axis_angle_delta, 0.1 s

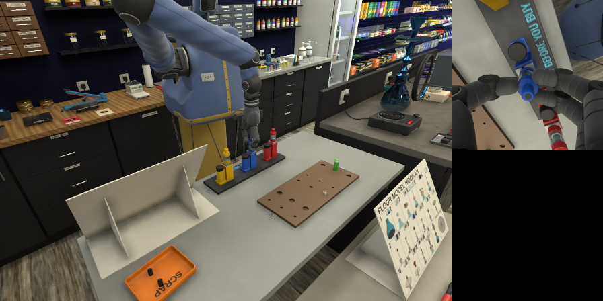R 542 -30 134, -1 -1 -100, -97 26 1, 17, tips 0 -22 159, 15 15 159, -15 19 160. Base. Camera 1379 -537 640, -80 37 -48, 44 89 -5

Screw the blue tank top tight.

position: -0.1 0.2 0.0; rotation: 0.01 -0.03 -1.00 24.2; gripper: 0.2; thumb: 0.0 0.7 -0.3; index: 0.0 -0.2 -0.2; middle: 0.0 -0.4 -0.2
base: 0.0 0.0 0.0
